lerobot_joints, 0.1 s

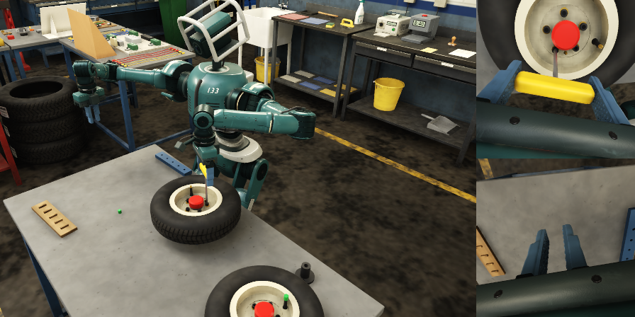R joints 93 64 -70 106 -82 111 135, 419 -322 243, 0 1 -100, -100 3 0, 20. L joints 117 62 -103 113 -74 95 -159, 404 277 222, 1 -1 -100, -48 -88 0, 84. Torso joints 409. Base. Camera 1142 1002 922, -66 -53 -53, -63 78 1
{"right_j1.pos": 93.3, "right_j2.pos": 64.2, "right_j3.pos": -70.5, "right_j4.pos": 105.6, "right_j5.pos": -81.9, "right_j6.pos": 110.7, "right_j7.pos": 134.8, "right_grip.pos": 18, "left_j1.pos": 117.3, "left_j2.pos": 62.2, "left_j3.pos": -102.9, "left_j4.pos": 112.8, "left_j5.pos": -74.1, "left_j6.pos": 95.1, "left_j7.pos": -158.9, "left_grip.pos": 77, "t1.pos": 409.4, "forward.pos": 0.0, "left.pos": 0.0, "turn_left.pos": 0.0}

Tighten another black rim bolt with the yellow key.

{"right_j1.pos": 93.3, "right_j2.pos": 64.1, "right_j3.pos": -70.5, "right_j4.pos": 105.6, "right_j5.pos": -82.0, "right_j6.pos": 110.7, "right_j7.pos": 134.8, "right_grip.pos": 18, "left_j1.pos": 118.0, "left_j2.pos": 61.9, "left_j3.pos": -102.4, "left_j4.pos": 112.2, "left_j5.pos": -73.3, "left_j6.pos": 96.0, "left_j7.pos": -155.6, "left_grip.pos": 68, "t1.pos": 409.6, "forward.pos": -0.1, "left.pos": 0.0, "turn_left.pos": 0.0}
